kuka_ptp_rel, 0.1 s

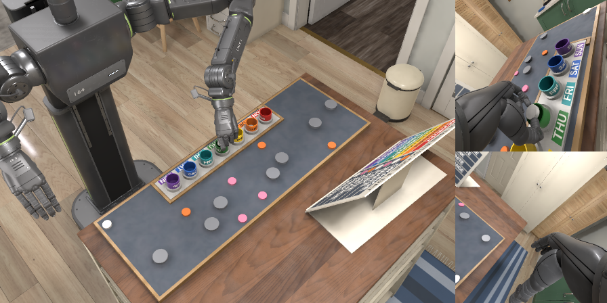R joints -7 120 25 114 101 -61 39, 472 -317 311, 0 0 -100, 100 0 0, 81, tips 13 -10 103, 18 89 104, 3 90 105, -11 90 102, -24 88 86. L joints 102 63 -118 125 60 -41 41, 464 179 60, 0 0 -100, -82 57 0, 14, tips 14 -21 90, 14 -57 92, 5 -37 57, -8 -35 51, -18 -34 46. Torso joints 726. Camera 1142 -370 1106, -48 40 -78, 67 74 -3

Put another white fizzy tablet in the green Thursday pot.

L: PTP_REL {A1 0.26, A2 -0.62, A3 0.26, A4 -0.50, A5 0.72, A6 -0.16, A7 -0.14}
L: GRIP(17.0)
L: SET_thumb({thumb_x 0.0, thumb_y 2.1, thumb_z 0.1})
